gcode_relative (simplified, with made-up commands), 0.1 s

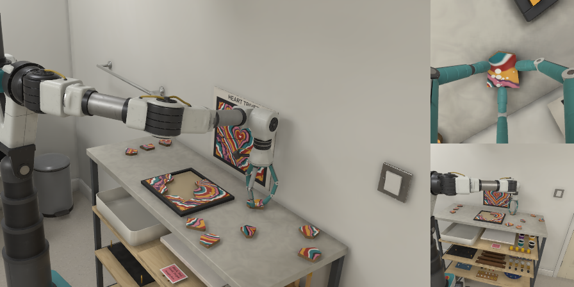R 555 -630 21, 0 0 -100, 97 25 0, 42, tips 0 -27 200, 24 14 200, -24 14 200. Base. Camera -549 -1445 792, 68 63 -38, 70 -72 6

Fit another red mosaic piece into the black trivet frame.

G91 G1 X0.0 Y0.0 Z0.0 A0.0 B0.0 C0.0 S22.6
M100 (thumb) 0.0 5.7 -2.3
M100 (index) -7.8 -3.9 -2.6
M100 (middle) 7.5 -4.4 -2.8
